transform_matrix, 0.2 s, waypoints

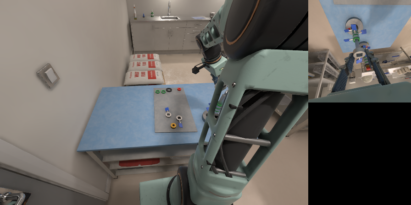R 446 -296 321, 7 -56 -82, 99 13 -1, 40. Base. Camera 1 123 681, 70 -10 -71, -15 -99 0
matrix: -0.109 0.992 0.069 0.446 0.817 0.129 -0.562 -0.296 -0.566 -0.005 -0.824 0.321; gripper: 0.040
base: 0.000 0.000 0.000

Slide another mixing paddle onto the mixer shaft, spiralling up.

matrix: -0.203 0.969 0.141 0.441 0.795 0.247 -0.553 -0.356 -0.571 0.000 -0.821 0.322; gripper: 0.031
